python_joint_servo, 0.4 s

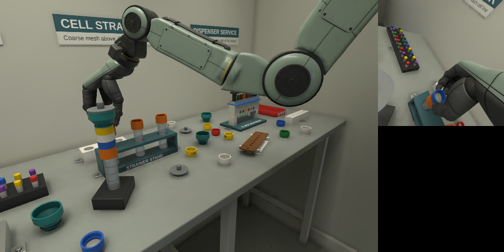R joints -58 24 93 1 -79 -2, 402 557 156, 0 0 -100, 50 86 0, 29, tips 20 32 148, 30 80 150, 8 79 149, -14 52 67. Torso joints 712. Base. Camera -181 452 320, 92 -20 -33, -22 -98 -3
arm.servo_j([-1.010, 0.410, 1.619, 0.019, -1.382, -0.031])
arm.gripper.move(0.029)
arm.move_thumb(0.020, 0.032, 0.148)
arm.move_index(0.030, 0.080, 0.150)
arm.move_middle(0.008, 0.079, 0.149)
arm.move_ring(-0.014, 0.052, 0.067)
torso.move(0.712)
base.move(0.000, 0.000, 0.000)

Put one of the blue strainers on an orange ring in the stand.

arm.servo_j([-1.011, 0.404, 1.606, 0.018, -1.362, -0.030])
arm.gripper.move(0.014)
arm.move_thumb(0.020, 0.043, 0.146)
arm.move_index(0.030, 0.074, 0.148)
arm.move_middle(0.008, 0.073, 0.147)
